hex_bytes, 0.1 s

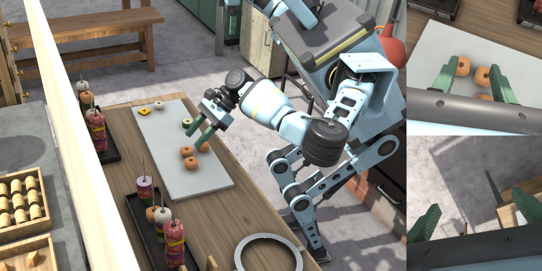R 108 611 1542, 0 100 0, 20 0 -98, 110. L -11 747 1005, -63 71 -33, -47 -1 88, 49. Base. Camera 848, 1 59 81, 100 -2 0

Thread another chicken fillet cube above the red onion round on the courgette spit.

80080080080080080000073987E7DE8097FE7F38EC800800800
